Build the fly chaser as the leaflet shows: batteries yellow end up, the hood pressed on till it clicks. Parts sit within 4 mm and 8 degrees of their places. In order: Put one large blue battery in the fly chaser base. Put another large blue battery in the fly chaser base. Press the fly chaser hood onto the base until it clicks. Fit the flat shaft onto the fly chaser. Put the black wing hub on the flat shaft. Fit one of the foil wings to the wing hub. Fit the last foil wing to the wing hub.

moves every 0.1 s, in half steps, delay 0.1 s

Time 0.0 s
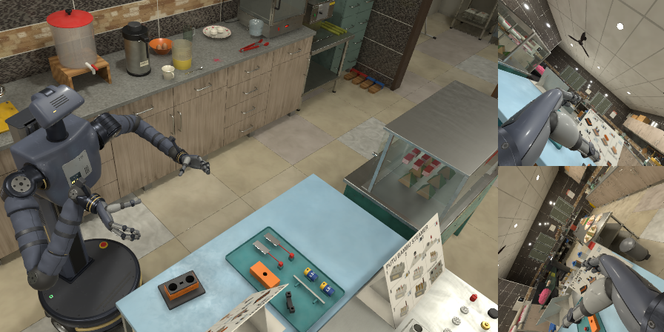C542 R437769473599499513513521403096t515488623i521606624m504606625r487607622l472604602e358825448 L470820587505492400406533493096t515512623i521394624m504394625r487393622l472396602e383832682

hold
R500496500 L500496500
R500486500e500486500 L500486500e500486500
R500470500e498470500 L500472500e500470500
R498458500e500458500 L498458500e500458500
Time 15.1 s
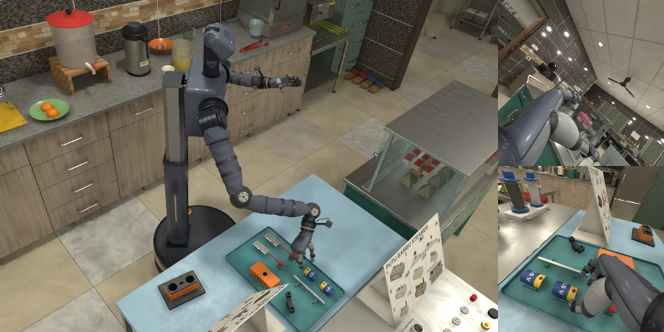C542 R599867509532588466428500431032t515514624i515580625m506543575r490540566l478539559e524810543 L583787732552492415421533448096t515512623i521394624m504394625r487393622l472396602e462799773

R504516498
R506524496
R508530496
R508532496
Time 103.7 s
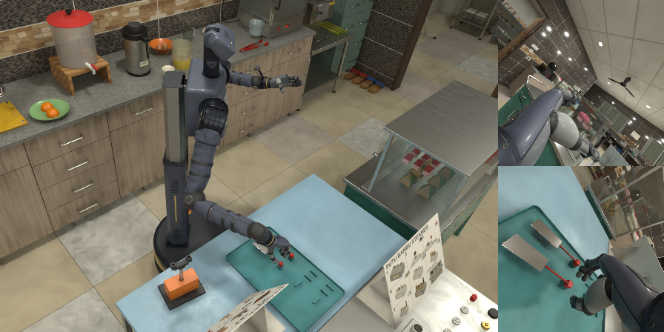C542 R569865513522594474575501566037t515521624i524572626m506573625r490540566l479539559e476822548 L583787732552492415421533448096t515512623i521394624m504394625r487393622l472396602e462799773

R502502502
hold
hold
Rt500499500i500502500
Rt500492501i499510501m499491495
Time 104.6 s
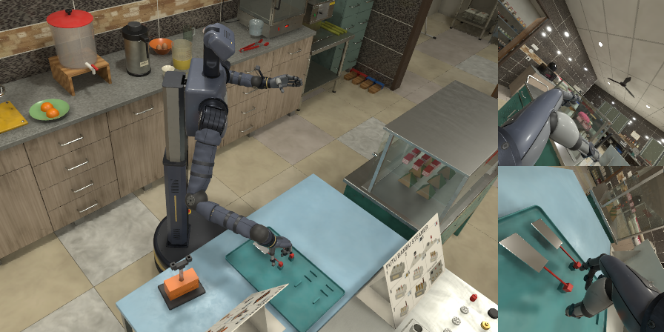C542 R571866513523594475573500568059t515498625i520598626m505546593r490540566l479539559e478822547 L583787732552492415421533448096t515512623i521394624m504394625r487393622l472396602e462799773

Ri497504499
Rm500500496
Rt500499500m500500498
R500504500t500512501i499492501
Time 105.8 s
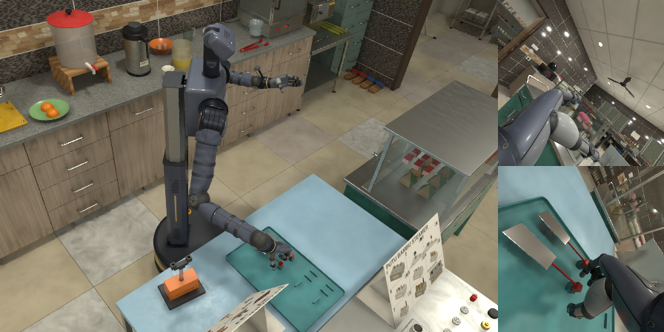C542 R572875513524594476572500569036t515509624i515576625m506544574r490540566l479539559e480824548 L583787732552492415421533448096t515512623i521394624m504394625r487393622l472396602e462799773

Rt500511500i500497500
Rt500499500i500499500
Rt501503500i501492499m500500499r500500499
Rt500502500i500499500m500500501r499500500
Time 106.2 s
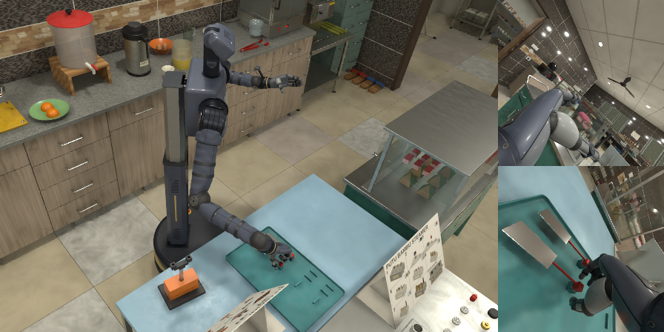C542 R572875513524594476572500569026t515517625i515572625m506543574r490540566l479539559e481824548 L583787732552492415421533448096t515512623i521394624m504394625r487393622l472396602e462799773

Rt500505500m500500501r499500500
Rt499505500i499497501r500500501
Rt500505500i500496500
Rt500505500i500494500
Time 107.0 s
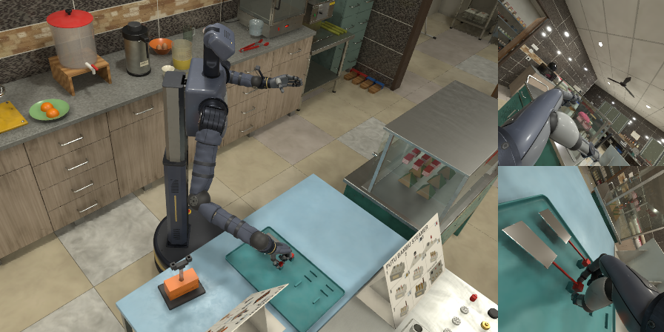C542 R572875513524594476572500569009t515528625i515561626m506543575r490540566l479539559e481824548 L583787732552492415421533448096t515512623i521394624m504394625r487393622l472396602e462799773

Rt500505500i501493500
Rt500505500i500499499
Rt500505498i501492497m500500499
Rt501509497i502488496m500500497r500500497l500501498
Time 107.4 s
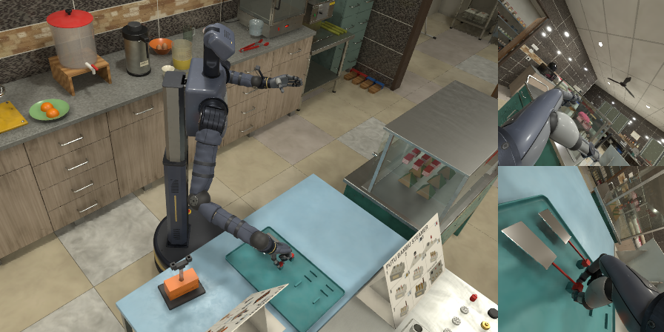C542 R572875513524594475572500569005t515531625i516559626m506543575r490540566l479539559e481824548 L583787732552492415421533448096t515512623i521394624m504394625r487393622l472396602e462799773

Rt501512496i502485495l501500497
Rm500500497r500500497l501501497
Rm500500497r500500497l501501498
Rm500500497r500500497l500500498
Rm500500497r500500497l500500498
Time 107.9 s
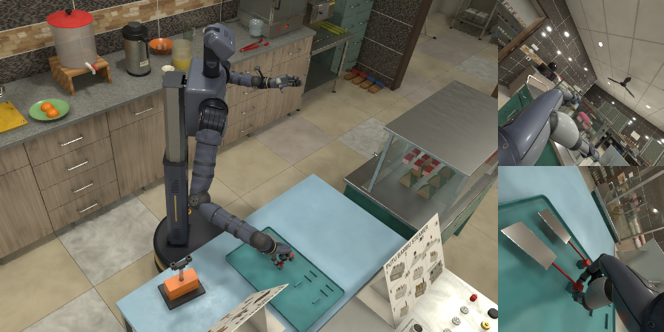C542 R572875513524594476572500569004t515532624i516558626m506544571r490540562l479540556e481824548 L583787732552492415421533448096t515512623i521394624m504394625r487393622l472396602e462799773

hold
Rm500500498r500501498l501499500
Rl501499500
hold
Rl501499500
hold
Rl501499501
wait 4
R500494500
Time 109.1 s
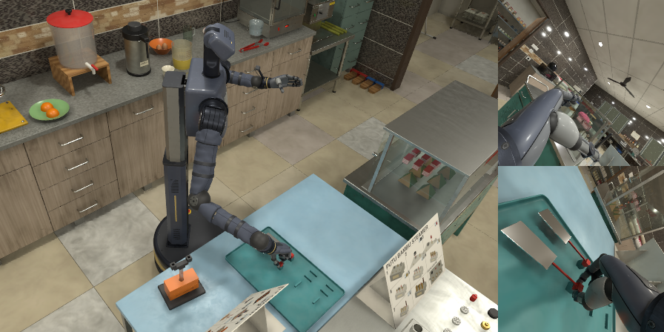C542 R572875513524594476572500569004t515532624i516558626m506544567r490541559l480538555e481824548 L583787732552492415421533448096t515512623i521394624m504394625r487393622l472396602e462799773

R500488500
R498482500
R498478500
R500470500
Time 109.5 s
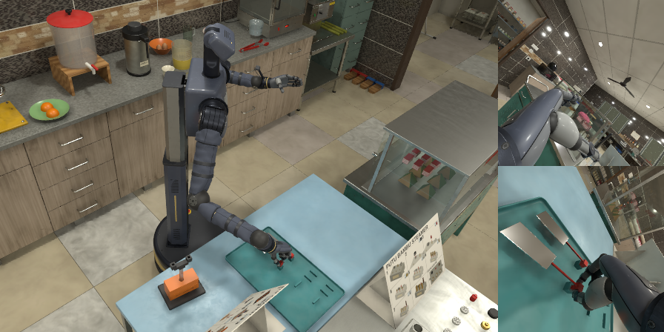C542 R572872513524594475572500569004t515532624i516558626m506544567r490541559l480538555e480823548 L583787732552492415421533448096t515512623i521394624m504394625r487393622l472396602e462799773

R500464500
R500456500
R500452500
R502456500
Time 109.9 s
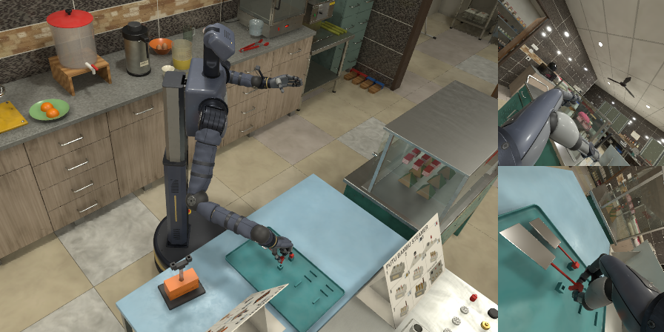C542 R572864513524594475572500569004t515532624i516557626m506544567r490541559l480538555e478822546 L583787732552492415421533448096t515512623i521394624m504394625r487393622l472396602e462799773

R500464502
R500480500
R500494500
hold
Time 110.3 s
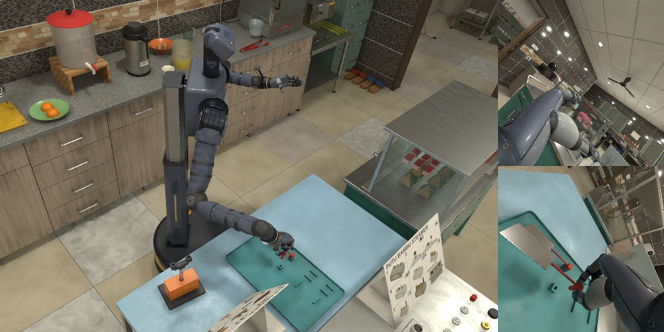C542 R572858513524594475572500569004t515532624i516557626m506544567r490541559l480538555e478820544 L583787732552492415421533448096t515512623i521394624m504394625r487393622l472396602e462799773

hold
R494484498498508500500
R488466494498516502500
R480450490498524502500
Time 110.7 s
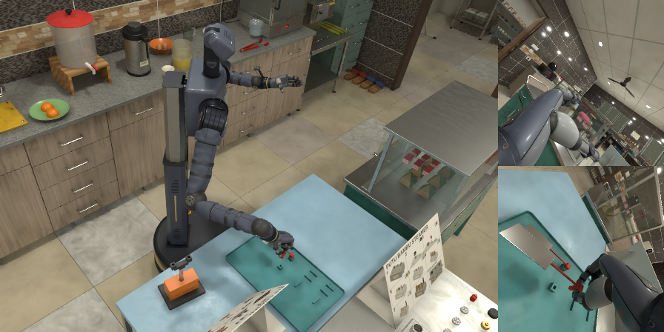C542 R571855512523594474575500566004t515532624i516557626m506544567r490541559l480538555e477820544 L583787732552492415421533448096t515512623i521394624m504394625r487393622l472396602e462799773

R476438488498530502500
R468430484498534502500
R464426482498536502500
R460426482498538502500
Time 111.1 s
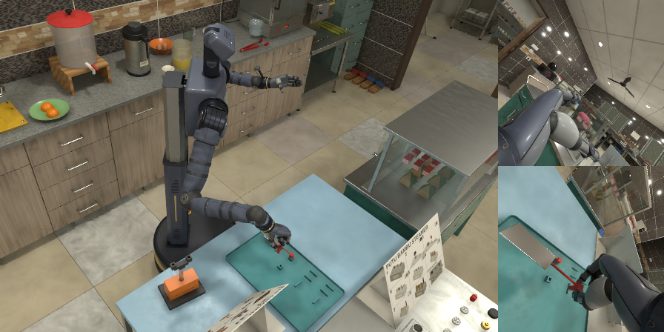C542 R565842509515594468588502548004t515532624i516557626m506544567r490541559l480538555e472819544 L583787732552492415421533448096t515512623i521394624m504394625r487393622l472396602e462799773

R456428480500538502500
R450432478500538500500
R444434478498538500500
R438438477500538500500
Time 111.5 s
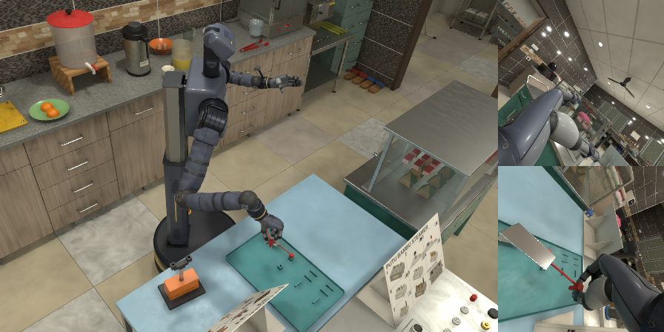C542 R554826504505593465598502521004t515532624i516557626m506544567r490541559l480538555e468818544 L583787732552492415421533448096t515512623i521394624m504394625r487393622l472396602e462799773

R434444475500538500500
R428450473500538500500
R422456471502538500500
R418464471502538498500
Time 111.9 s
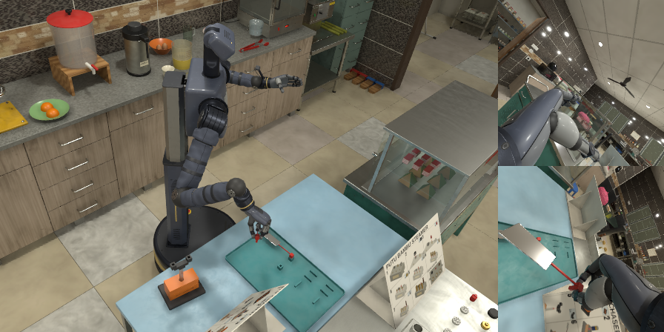C542 R539814499496593465600501492004t515532624i516557626m506544567r490541559l480538555e464817545 L583787732552492415421533448096t515512623i521394624m504394625r487393622l472396602e462799773

R416470471502538498500
R410478471502538500500
R408486471502538500500
R406496471502538498500
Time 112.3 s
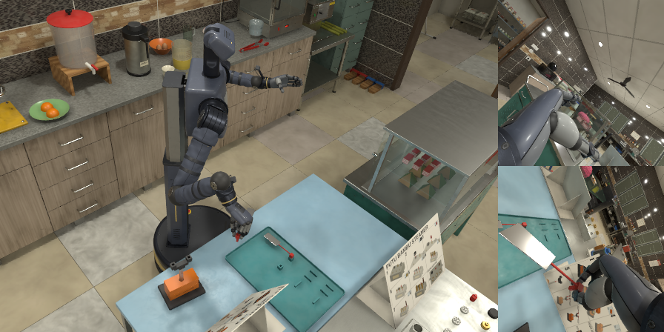C542 R520808493488594469593500464004t515532624i516557626m506544567r490541559l480538555e460818548 L583787732552492415421533448096t515512623i521394624m504394625r487393622l472396602e462799773

R406504471504538498500
R404514473504538498500e474508532
R406522473504536496500e474508536
R410530477504536496500
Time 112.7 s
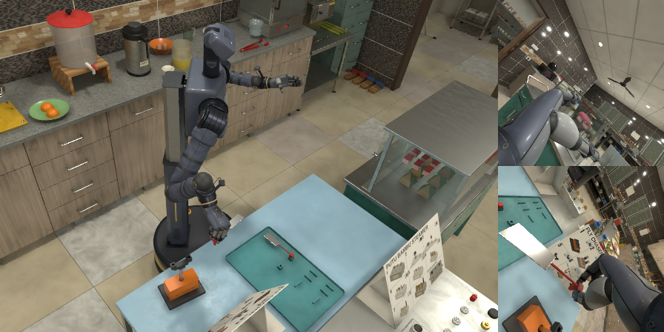C542 R499810487483595475579499439004t515532624i516557626m506544567r490541559l480538555e456820554 L583787732552492415421533448096t515512623i521394624m504394625r487393622l472396602e462799773

R418536481506534498500
R432538483506528498500
R446534488504524498500
R462528494502518500500
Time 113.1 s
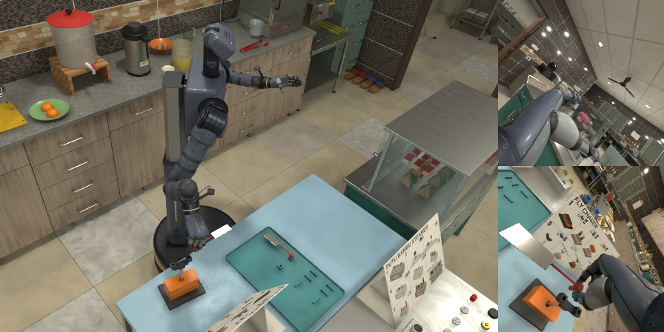C542 R483818483481597484563500422004t515532624i516557626m506544567r490541559l480538555e453822562 L583787732552492415421533448096t515512623i521394624m504394625r487393622l472396602e462799773

R476522496500512500500
hold
R498502500
hold
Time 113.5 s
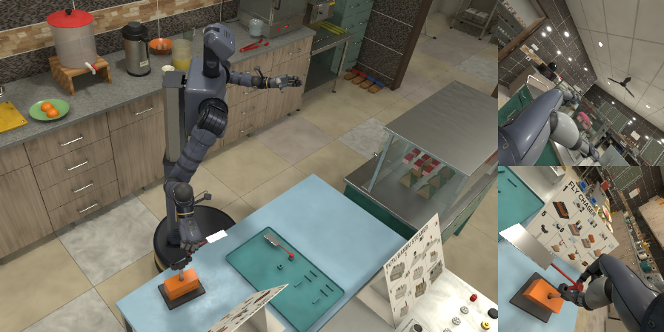C542 R478821483480597486557500418004t515532624i516557626m506544567r490541559l480538555e452824565 L583787732552492415421533448096t515512623i521394624m504394625r487393622l472396602e462799773

R500500500
hold
R500504500502500502500
R502506500
R502508500
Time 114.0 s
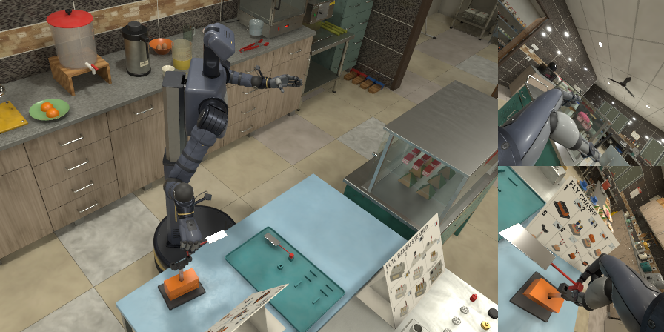C542 R478822483479597487557501418004t515532624i516557626m506544567r490541559l480538555e452824565 L583787732552492415421533448096t515512623i521394624m504394625r487393622l472396602e462799773

R500510500502502502500
R500512500
R500512500
R500512500
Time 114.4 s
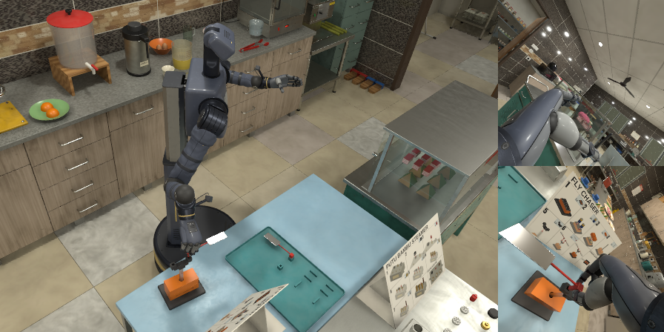C542 R478824483478597488556502417004t515532624i516557626m506544567r490541559l480538555e453824566 L583787732552492415421533448096t515512623i521394624m504394625r487393622l472396602e462799773

R500512500
R500512500
R500512500
R500510500
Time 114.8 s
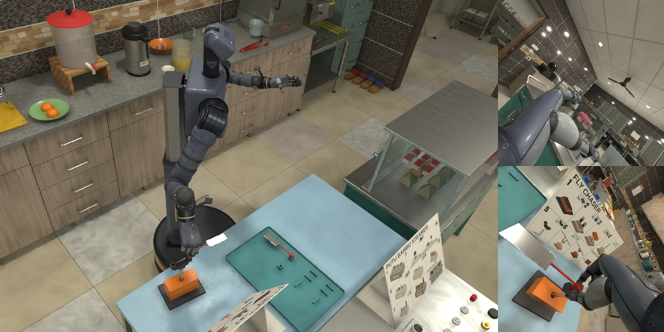C542 R478827483478597488556502417004t515532624i516557626m506544567r490541559l480538555e453825567 L583787732552492415421533448096t515512623i521394624m504394625r487393622l472396602e462799773

R500510500
R500510500
R500508500
R500504500
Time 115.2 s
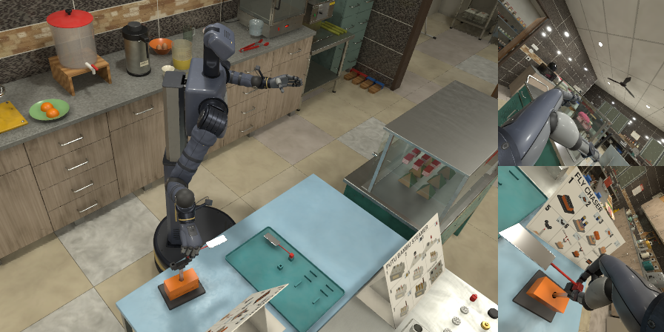C542 R478829483478597488556502417004t515532624i516557626m506544567r490541559l480538555e453826568 L583787732552492415421533448096t515512623i521394624m504394625r487393622l472396602e462799773

hold
hold
hold
Rt500506499i501493498
R500498500t501500500i500499500
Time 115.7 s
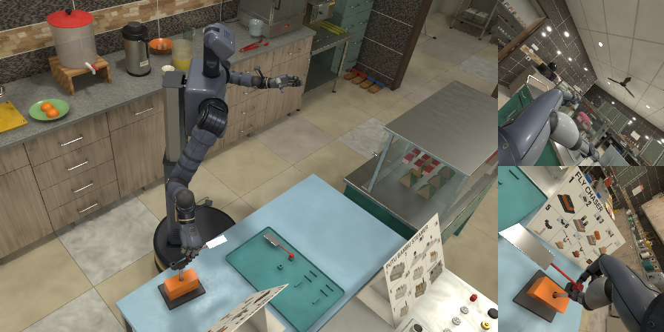C542 R478829483478597488556502417004t515532624i516557626m506544567r490541559l480538555e453826569 L583787732552492415421533448096t515512623i521394624m504394625r487393622l472396602e462799773

R500496500t500499500i500502500
Rt500498500i500503500
Rt500497500i500504500
Rt500493499i499510499m500500502r500500502l500500501
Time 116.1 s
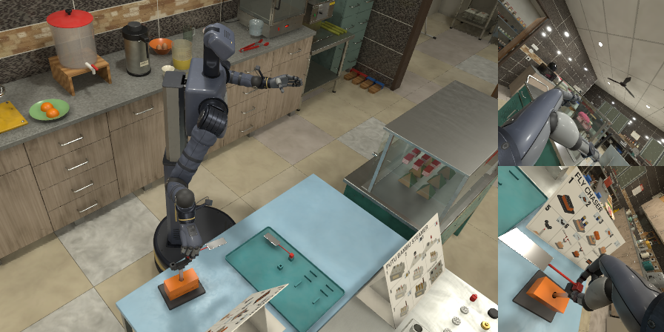C542 R478829483478597488556502417008t515529625i516560626m506544567r490541559l480538555e453826569 L583787732552492415421533448096t515512623i521394624m504394625r487393622l472396602e462799773

Rt500492499i499511499l500500503
Rt500496500m500501504
Rr500500502l500501503
R500498500m500500502
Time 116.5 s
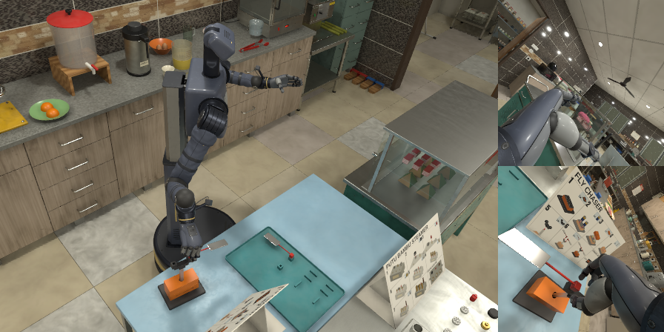C542 R478829483478597488556502417021t515522624i515571625m506544570r490541561l479538557e453826569 L583787732552492415421533448096t515512623i521394624m504394625r487393622l472396602e462799773

R502492500m500500502r500500502
R504482502m500500502r500500502l500500501
R504472504m500500502l500500501
R506464504r499500502
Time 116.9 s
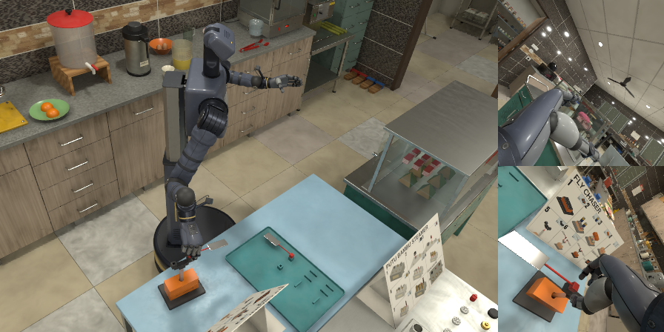C542 R479825483478597488556502417020t515522625i515572625m506544573r491541564l479539559e453825567 L583787732552492415421533448096t515512623i521394624m504394625r487393622l472396602e462799773

R506456504m500499501e492484472
R506450502r500500502e490480468
R506448502m500500501r500499501
R504452502
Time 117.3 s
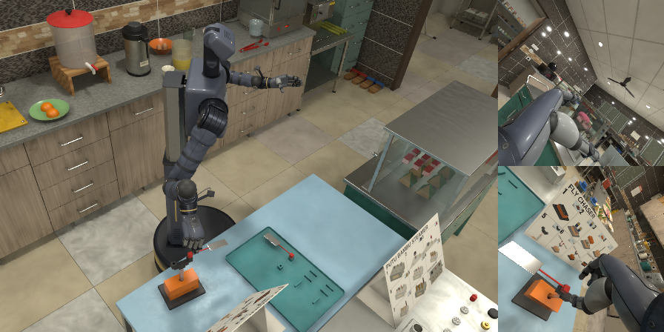C542 R480815484478597488556502417020t515523625i515572625m506543574r490541566l479539560e452821560 L583787732552492415421533448096t515512623i521394624m504394625r487393622l472396602e462799773

R504460502
R502468500
R500480500
hold
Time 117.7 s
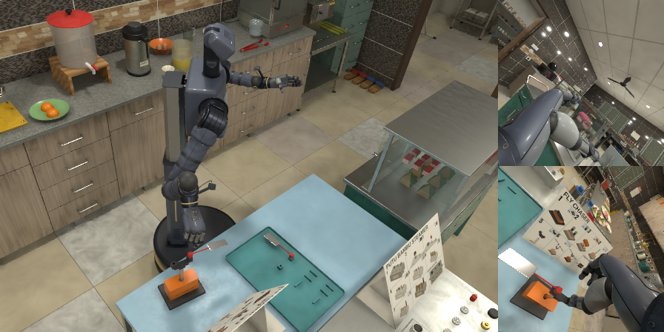C542 R481808484478597487556502417020t515523625i515572625m506544574r490540566l479539560e452819556 L583787732552492415421533448096t515512623i521394624m504394625r487393622l472396602e462799773

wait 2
R502500500
R512502498500496500500
R528506494500488500500
R546512492500480500500
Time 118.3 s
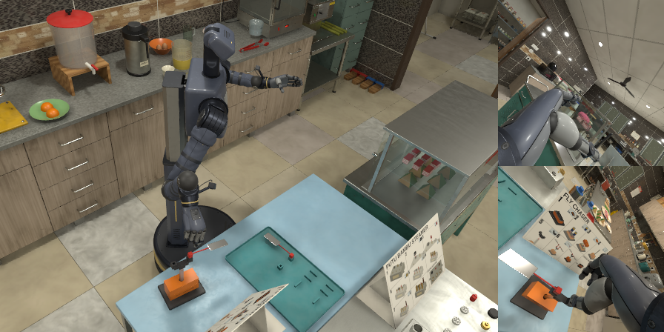C542 R482808484478597487557502418020t515523625i515572625m506544574r490540566l479539560e452818555 L583787732552492415421533448096t515512623i521394624m504394625r487393622l472396602e462799773

R566516491502472498500
R584518493502464498500e516496482
R602522495500458498500e516494478
R618526501500452498500e522496476
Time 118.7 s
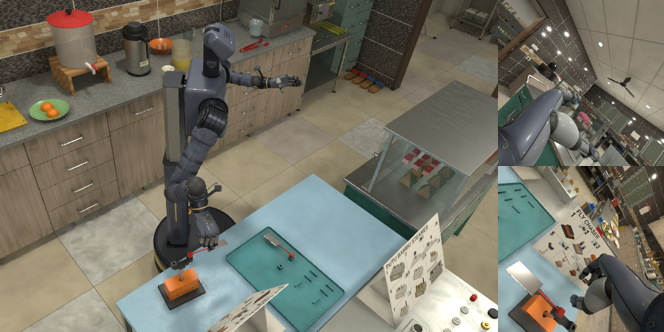C542 R495811482481597484573503431020t515523625i515572625m506544574r490540566l479539560e456818552 L583787732552492415421533448096t515512623i521394624m504394625r487393622l472396602e462799773

R630530509502448496500e530494472
R640532519502444494500e532494472
R644536531502442494500e534492472
R646538545502440494500e536490470
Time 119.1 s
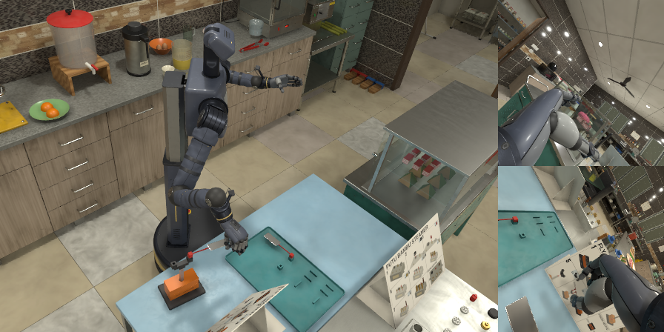C542 R523818484490597480593502463020t515523625i515572625m506544574r490540566l479539560e461816546 L583787732552492415421533448096t515512623i521394624m504394625r487393622l472396602e462799773

R644542555502440492500e536488470
R635544563502442492500e538488472
R623548571502444492500e538484472
R611552575504446492500e536482472
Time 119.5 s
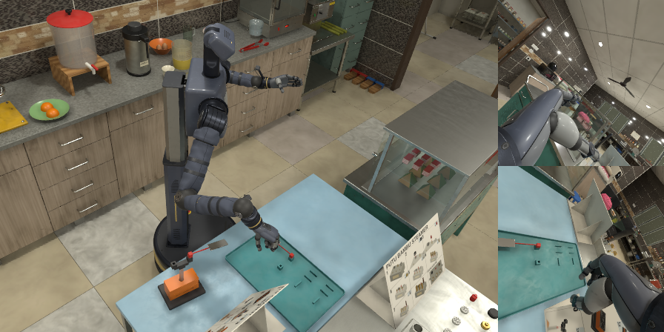C542 R554827495502598480600499507020t515523625i515572625m506544574r490540566l479539560e470813539 L583787732552492415421533448096t515512623i521394624m504394625r487393622l472396602e462799773

R597556575504452494500e536480472
R581558573504458496500e534480474
R565558569504462496500e530478476
R549560560502466498500e528478478
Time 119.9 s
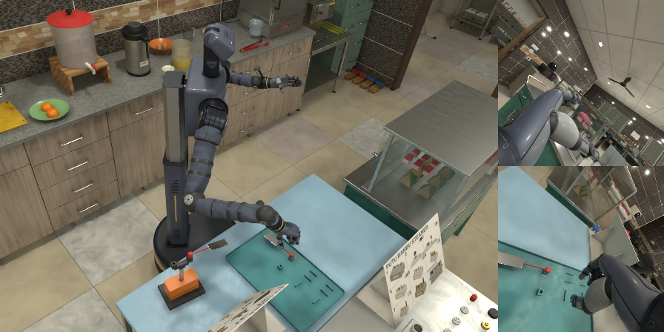C542 R576839511511598485591496542020t515523625i515572625m506544574r490540566l479539560e478809532 L583787732552492415421533448096t515512623i521394624m504394625r487393622l472396602e462799773

R536560550502472500500e526478480
R524558538502476500500e522478482
R516554528500480500500e518478482
R508552520498486502500e516480484
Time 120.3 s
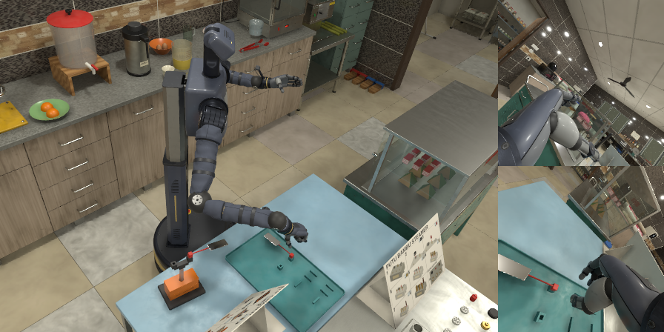C542 R584851522513598489580496560020t515523625i515572625m506544574r490540566l479539560e484804528 L583787732552492415421533448096t515512623i521394624m504394625r487393622l472396602e462799773

R502546512498490502500e514482488
R498538506498492502500e510484490
R496530502498494502500e508486492
R496524500498494502500e506490494
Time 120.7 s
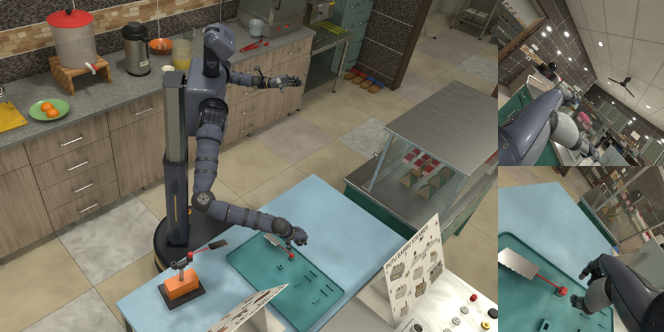C542 R585862525513599489574498567020t515523625i515572625m506544574r490540566l479539560e487799525 L583787732552492415421533448096t515512623i521394624m504394625r487393622l472396602e462799773

R496516498e504492496
R498510498e502496496
Re500498498
hold
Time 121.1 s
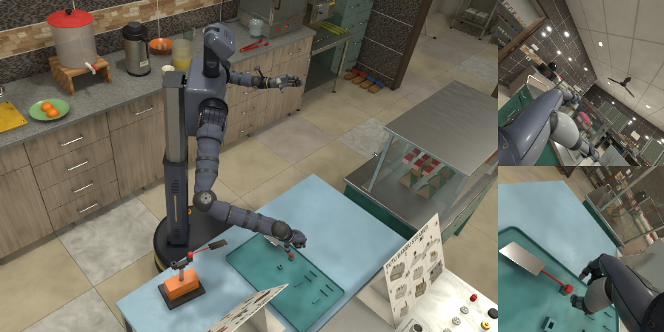C542 R584866525512599488572500569020t515523625i515572625m506544574r490540566l479539560e488798524 L583787732552492415421533448096t515512623i521394624m504394625r487393622l472396602e462799773

R500498502498500500500
hold
R500502500
R500510498
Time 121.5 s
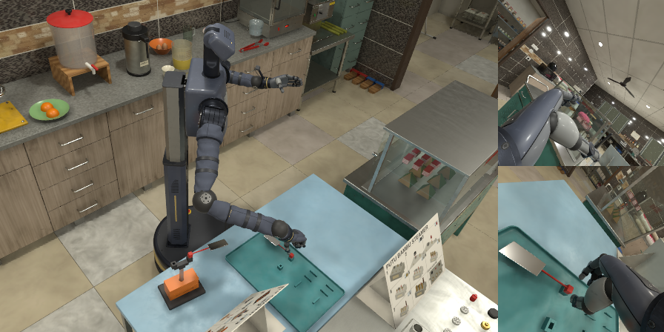C542 R584866525512598487572500569020t515523625i515572625m506544574r490540566l479539560e488797523 L583787732552492415421533448096t515512623i521394624m504394625r487393622l472396602e462799773

R500518498
R500524500
R500528498
R500528498
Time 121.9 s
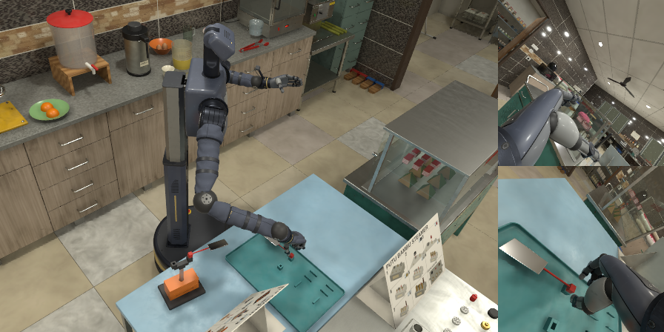C542 R584869525512598487572500569020t515523625i515572625m506544574r490540566l479539560e489799525 L583787732552492415421533448096t515512623i521394624m504394625r487393622l472396602e462799773

R502526500
R502518500
R500512498
hold
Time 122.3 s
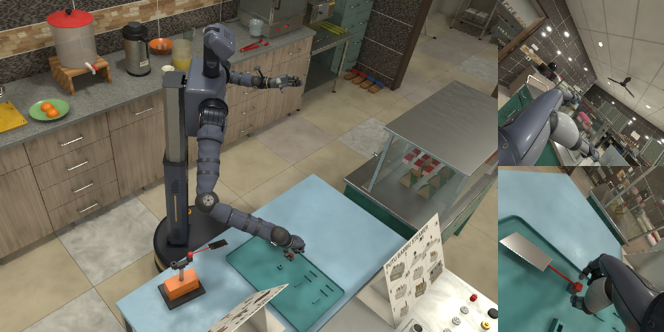C542 R585874525512598487572500569020t515523625i515572625m506544574r490540566l479539560e490802527 L583787732552492415421533448096t515512623i521394624m504394625r487393622l472396602e462799773

hold
Rt500501500
R500500500t500506500i500496500
hold
Rt500505500i500496500
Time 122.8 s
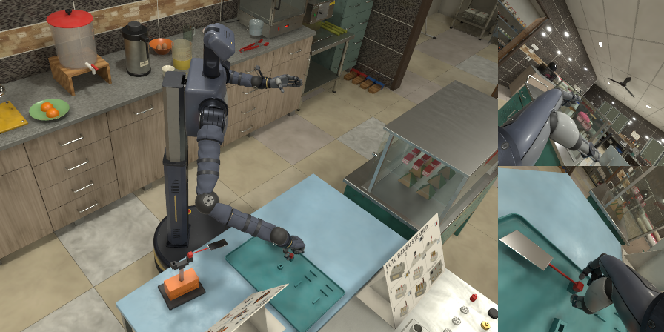C542 R585875525512598487572500569018t515524625i515571625m506544574r490540566l479539560e490803527 L583787732552492415421533448096t515512623i521394624m504394625r487393622l472396602e462799773

Rt500505500i500496500
Rt500504500i500496500
Rt500504500i500496500
Rt500505500i500495500
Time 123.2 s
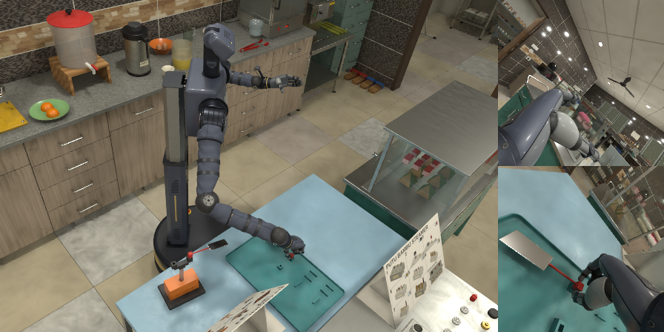C542 R585875524512598487572500569009t515531625i515566625m506544574r490540566l479539560e490803527 L583787732552492415421533448096t515512623i521394624m504394625r487393622l472396602e462799773

Rt500505500
Rt500500499i501495500
Rt500503499i500498500
Rt500507498i501494498m500500499r500500499l500500499
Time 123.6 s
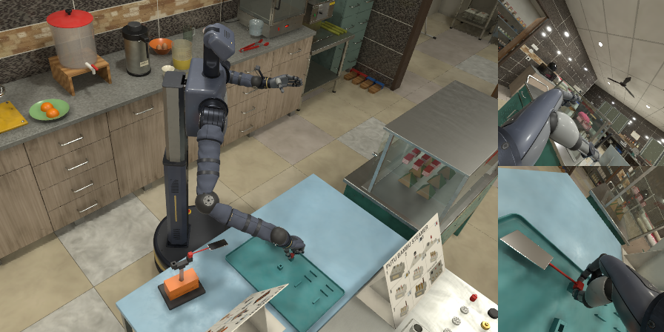C542 R585875524512598487572500569004t515534625i515562626m506544574r490540566l479539560e490803527 L583787732552492415421533448096t515512623i521394624m504394625r487393622l472396602e462799773

Rt501512497i501491497m500500497r500500497l501500497
Rt501513496i502489496
Rm500500497r500500497l501501497
Rm500500497r500500497l501500497
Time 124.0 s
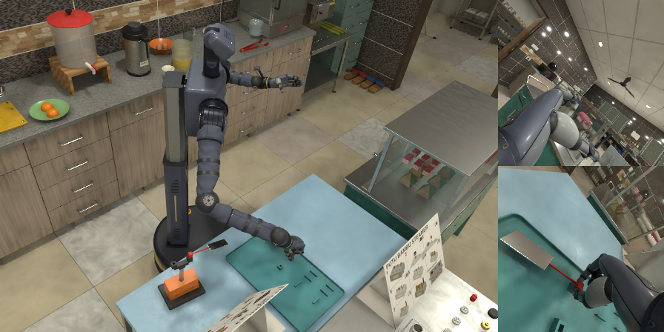C542 R585875524512598487572500569003t515535624i515561625m506544572r490540563l479539557e490803527 L583787732552492415421533448096t515512623i521394624m504394625r487393622l472396602e462799773

Rm500500497l500500498
Rm500500497r500500497l500500498
hold
Rm500500497r500501497l501499499
Rl501499500
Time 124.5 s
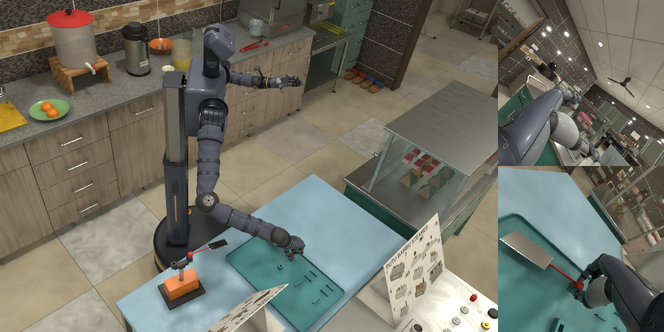C542 R585875524512598487572500569002t515535624i516561625m507544567r490540559l479539554e490803527 L583787732552492415421533448096t515512623i521394624m504394625r487393622l472396602e462799773

hold
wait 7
R500494500
R500488500
R500482500
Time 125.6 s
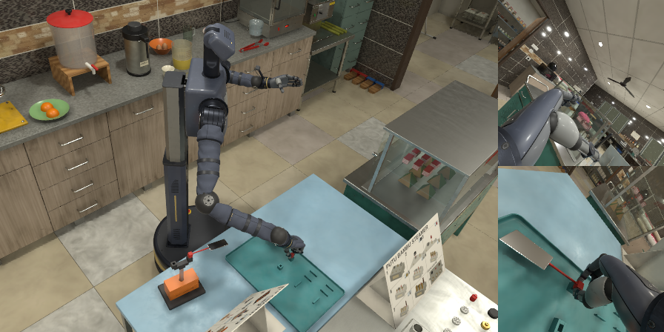C542 R585874524512598487572500569002t515535624i516561625m507544566r490540558l479538554e490802526 L583787732552492415421533448096t515512623i521394624m504394625r487393622l472396602e462799773

R500476502
R500470500
R500464500500498500500
R500456500
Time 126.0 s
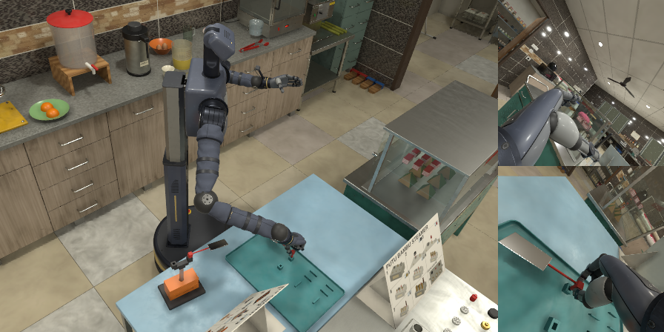C542 R585869525512598487572500569002t515535624i516561625m507544566r490540558l479538554e489800525 L583787732552492415421533448096t515512623i521394624m504394625r487393622l472396602e462799773

R500450500
R500456500e492478488
R500464500e496484492
R500480500e498490496
